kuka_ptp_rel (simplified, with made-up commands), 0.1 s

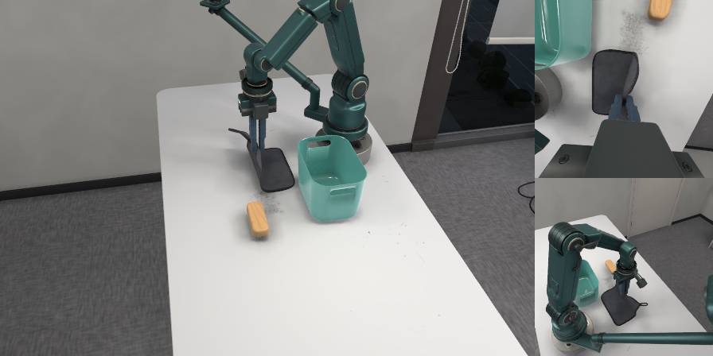R joints 26 12 119 0 49 -75, 190 -139 1009, 0 0 -100, 75 -66 0, 8. Camera 1017 433 1709, -65 -43 -62, -55 83 0

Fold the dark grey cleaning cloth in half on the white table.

PTP_REL {A1 -0.23, A2 -0.18, A3 0.50, A4 0.00, A5 -0.32, A6 0.23}
GRIP(8.3)
